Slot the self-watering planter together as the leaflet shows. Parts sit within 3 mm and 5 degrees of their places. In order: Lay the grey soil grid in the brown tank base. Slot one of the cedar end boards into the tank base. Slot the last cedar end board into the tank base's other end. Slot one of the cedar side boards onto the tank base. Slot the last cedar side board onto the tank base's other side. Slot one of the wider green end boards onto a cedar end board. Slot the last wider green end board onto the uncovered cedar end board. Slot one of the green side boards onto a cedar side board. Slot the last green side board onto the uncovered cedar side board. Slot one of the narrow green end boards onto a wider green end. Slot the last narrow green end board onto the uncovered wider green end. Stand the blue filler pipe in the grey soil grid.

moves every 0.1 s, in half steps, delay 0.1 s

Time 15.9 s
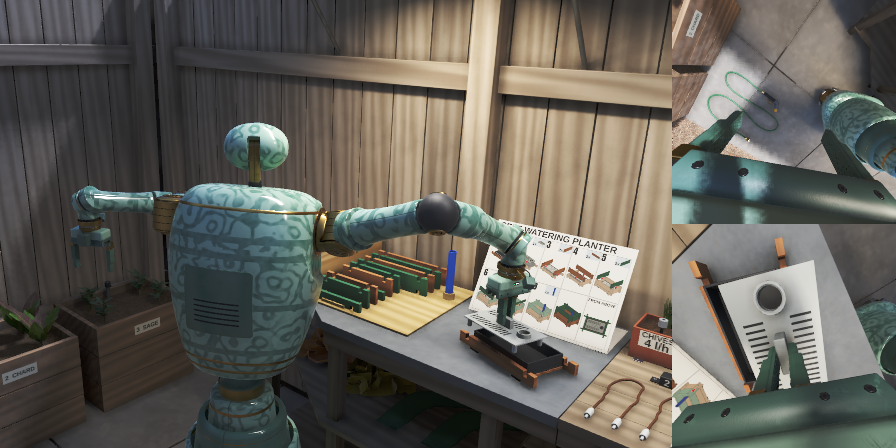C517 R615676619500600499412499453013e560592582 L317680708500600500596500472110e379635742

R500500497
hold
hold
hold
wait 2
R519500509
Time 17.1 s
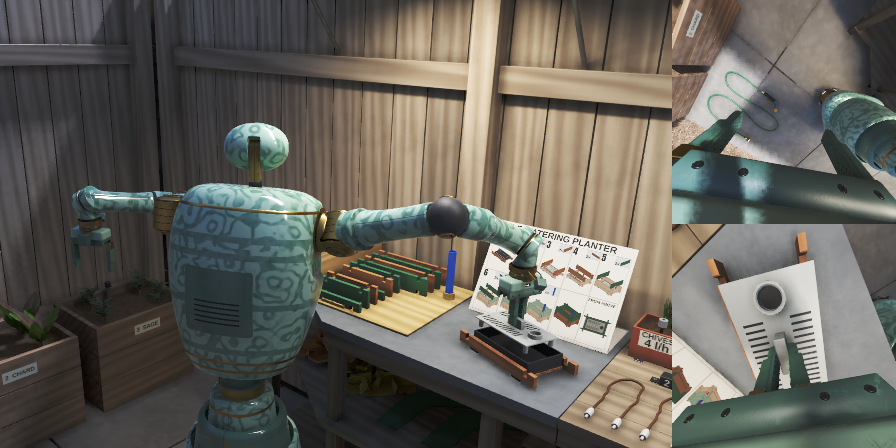C517 R626677624500600500411500453013e568597589 L317680708500600500596500472110e379635742

R500526500
R499528499
R499528499
R499526499
R500520500
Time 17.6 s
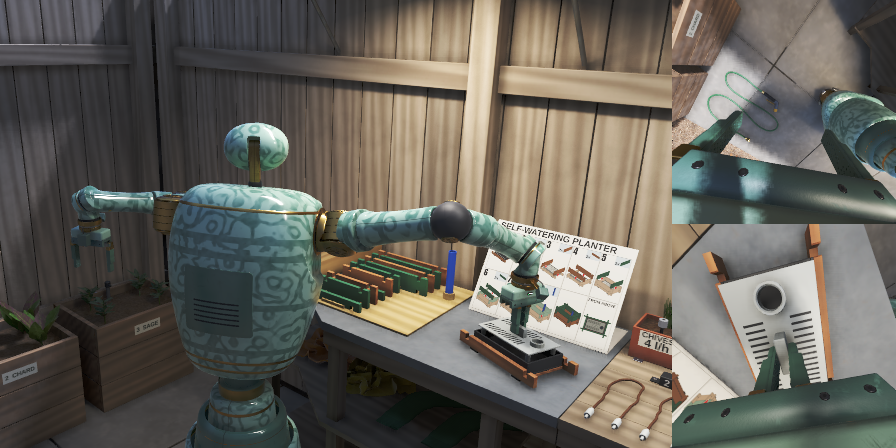C517 R626684624500600500411500454013e569599590 L317680708500600500596500472110e379635742

R500514500
R499510499
R499510499
R500508500
R500508500e501508499
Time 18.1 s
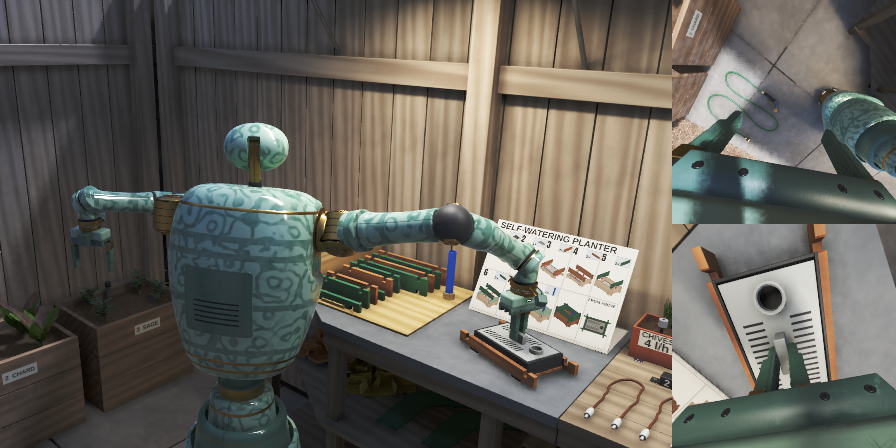C517 R626688624500600500411500454013e570601590 L317680708500600500596500472110e379635742

Re502512496
hold
hold
hold
hold
R500500500500500500511
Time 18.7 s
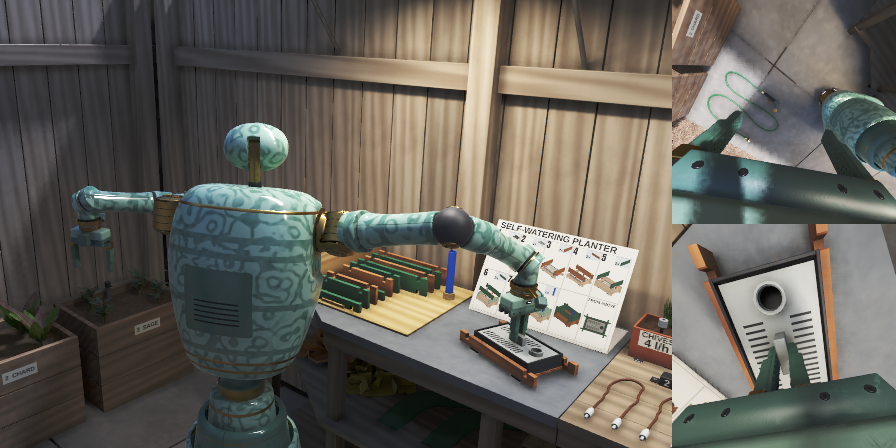C517 R626689624500600501411500454013e570602589 L317680708500600500596500472110e379635742

R500496500
R500480500
R497462500
R493450504500494500500
R485448511500486500508
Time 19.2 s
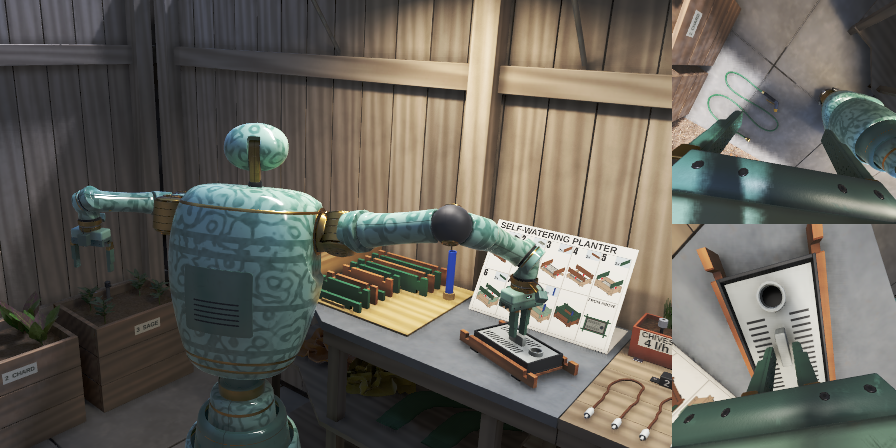C517 R625682624500600501412501452024e568599588 L317680708500600500596500472110e379635742

R477464519500478500500
R468482527500470500500
R461494531501464501500
R458498534501462501500
R459500535499460501500
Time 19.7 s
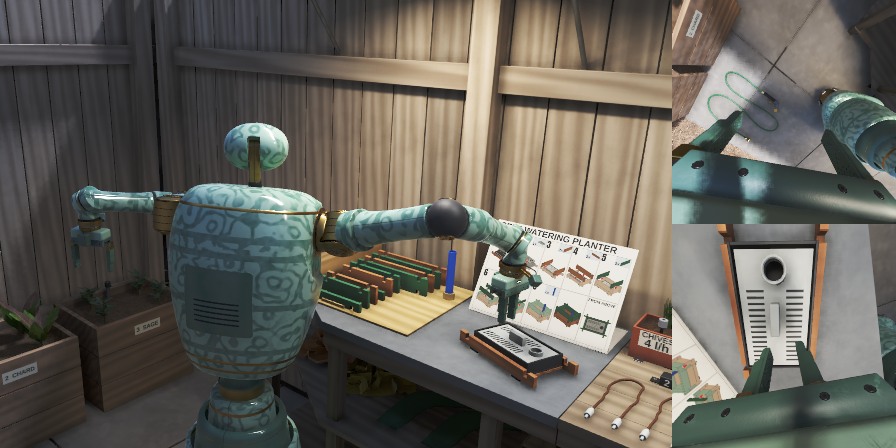C517 R617677631500600501428501430032e566596586 L317680708500600500596500472110e379635742

R459502535499460501500e500510494
R458502534501462501500
R458500534501462501500
R458500534500460500500
R459500535500460500500
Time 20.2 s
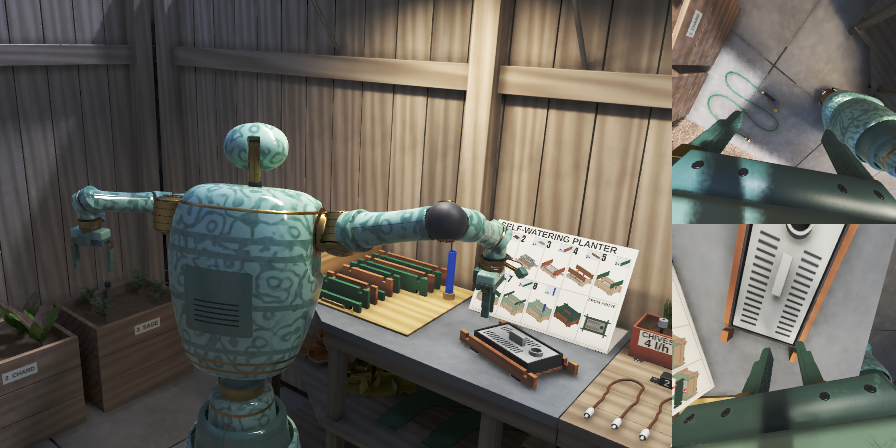C517 R606677641500600500458500409032e565597586 L317680708500600500596500472110e380635742

R459500535501462501500
R458500534500462503500
R458500534499460501500e508512506
R458500534500460500500e508516503
R459500535501462501500
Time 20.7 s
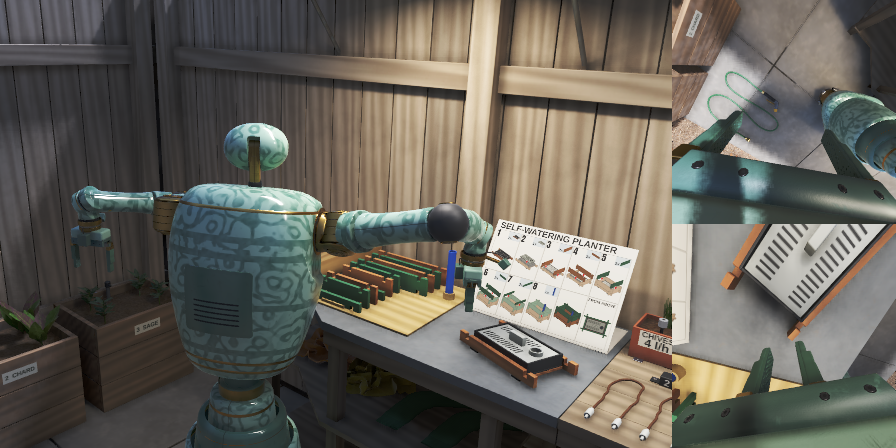C517 R595678650500600500492500400032e567600587 L317680708500600500596500472110e379635742

R458500534501462501500
R458500534500462500500
R459500535500462500500
R459500535500460500500
R458502534500460500500
